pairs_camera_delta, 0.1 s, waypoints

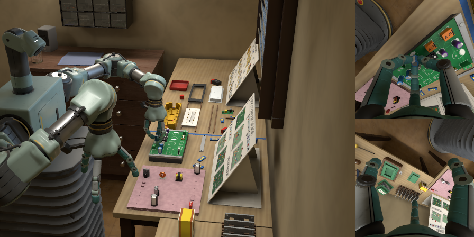R -191 159 1153, 0 89 46, 14 -45 88, 142, tips 0 -82 147, 71 41 147, -71 41 147. L -92 75 1903, 0 89 46, 33 -44 84, 12, tips 0 15 146, 12 -7 146, -12 -7 147. Base. Camera 984, 0 -89 -46

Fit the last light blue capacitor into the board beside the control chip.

R: position x=-1 y=-1 z=+0 rotation rx=+0.0 ry=+0.0 rz=-0.1 | L: position x=+0 y=+4 z=+2 rotation rx=-0.1 ry=+0.3 rz=+0.3 grip=-12 thumb thumb_x=+0 thumb_y=-4 thumb_z=-2 index index_x=-5 index_y=+3 index_z=-3 middle middle_x=+6 middle_y=+3 middle_z=-2 | base forward=+0 left=+0 turn_left=+0.0
